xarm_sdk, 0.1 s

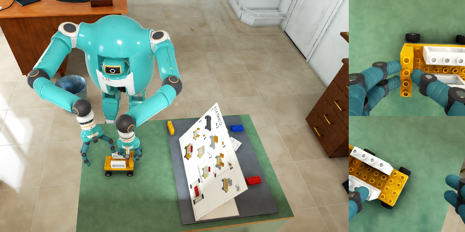R 619 25 966, 38 28 -88, 57 -82 -1, 99, tips 0 -59 145, 12 58 147, -12 58 147. L 604 157 954, -1 5 -100, 6 -100 -5, 9, tips 0 13 145, 12 -14 146, -12 -13 146. Base. Camera 1227 301 1964, -66 3 -75, -4 100 8
right.set_servo_cartesian([619.2, 25.1, 966.2, -179.1, -27.9, 34.6])
right.set_gripper_position(670)
right.move_thumb(0.0, -59.0, 145.4)
right.move_index(11.5, 57.5, 146.7)
right.move_middle(-11.5, 57.5, 146.7)
left.set_servo_cartesian([603.8, 156.8, 954.2, -177.3, 0.2, 3.6])
left.set_gripper_position(63)
left.move_thumb(0.0, 12.9, 144.9)
left.move_index(11.5, -13.8, 146.0)
left.move_middle(-11.5, -13.1, 146.5)
base.move(0.0, 0.0, 0.0)

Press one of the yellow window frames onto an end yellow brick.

right.set_servo_cartesian([619.2, 25.1, 964.2, -179.1, -27.9, 34.6])
right.set_gripper_position(674)
right.move_thumb(0.0, -59.4, 145.5)
right.move_index(11.5, 57.9, 146.6)
right.move_middle(-11.5, 57.9, 146.6)
left.set_servo_cartesian([603.8, 156.8, 951.2, -177.3, 0.2, 3.6])
left.set_gripper_position(0)
left.move_thumb(0.0, -12.4, 130.9)
left.move_index(11.5, 7.1, 136.1)
left.move_middle(-11.5, 9.9, 135.5)
base.move(0.0, 0.2, 0.0)
